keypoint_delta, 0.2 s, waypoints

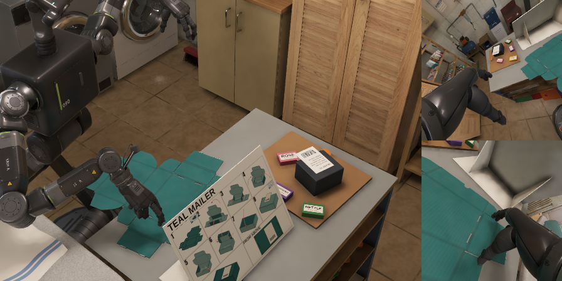R -223 1363 1209, -1 100 1, 86 2 -51, 96, tips 15 -12 123, 24 106 124, 6 106 126, -10 40 66, -21 39 60. L -131 1026 1732, 0 100 -1, -88 0 48, 96, tips 15 12 123, 24 -105 124, 6 -106 125, -10 -40 66, -22 -39 60. Base. Camera 2279, -1 66 75, 100 1 0

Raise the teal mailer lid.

R500500500t500499500i500500500m500500500l500500501 L521526497492498489490500485t500500500i500500500m500500500r500500501l500500500 B500500500
